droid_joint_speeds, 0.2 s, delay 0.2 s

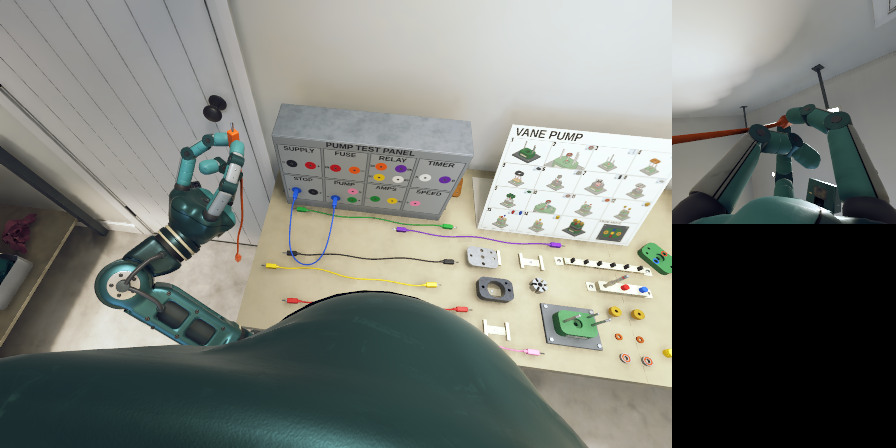R joints -79 15 112 -98 -100 52, 348 255 1350, 70 -31 64, -59 25 77, 20, tips 0 29 106, 10 6 148, -12 7 149. Torso joints 811. Base. Head 18 61. Camera 93 21 1688, 47 15 -87, 32 -95 0

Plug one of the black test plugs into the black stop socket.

[-0.10, 0.15, -0.26, 0.00, -0.01, 0.10, 0.96, 0.000, 0.000, 0.000, 0.000, 0.000, 0.000, 0.000, 0.000, 0.000, 0.000, 0.000, 0.000, 0.00, 0.00, 0.00]
